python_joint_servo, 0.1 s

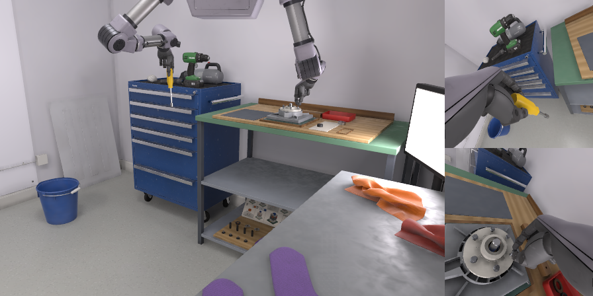R joints -6 19 102 37 -61 -24, 442 -308 949, 0 7 -100, 90 43 3, 0, tips 15 38 124, 21 56 125, 5 45 65, -12 42 57, -28 39 52. L joints -36 40 139 7 -67 44, 321 361 1088, 0 0 -100, -98 -17 0, 20, tips 15 -28 124, 22 -63 125, 5 -62 125, -12 -43 56, -28 -40 50. Torso joints 663. Base. Camera -1446 -301 1243, 94 20 -29, 21 -98 1
right.servo_j([-0.097, 0.325, 1.776, 0.652, -1.067, -0.426])
right.gripper.move(0.000)
right.move_thumb(0.015, 0.038, 0.124)
right.move_index(0.021, 0.056, 0.125)
right.move_middle(0.005, 0.045, 0.065)
right.move_ring(-0.012, 0.042, 0.057)
right.move_little(-0.028, 0.039, 0.052)
left.servo_j([-0.621, 0.705, 2.431, 0.129, -1.171, 0.761])
left.gripper.move(0.020)
left.move_thumb(0.015, -0.028, 0.124)
left.move_index(0.022, -0.063, 0.125)
left.move_middle(0.005, -0.062, 0.125)
left.move_ring(-0.012, -0.043, 0.056)
left.move_little(-0.028, -0.040, 0.050)
torso.move(0.663)
base.move(0.000, 0.000, 0.000)

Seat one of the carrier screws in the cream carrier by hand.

right.servo_j([-0.096, 0.322, 1.776, 0.648, -1.069, -0.426])
right.move_thumb(0.016, 0.044, 0.122)
right.move_index(0.021, 0.049, 0.123)
right.move_ring(-0.012, 0.043, 0.057)
right.move_little(-0.027, 0.039, 0.053)
left.servo_j([-0.621, 0.706, 2.431, 0.129, -1.171, 0.762])
left.gripper.move(0.006)
left.move_thumb(0.020, -0.066, 0.107)
left.move_index(0.020, -0.041, 0.116)
left.move_middle(0.005, -0.046, 0.117)
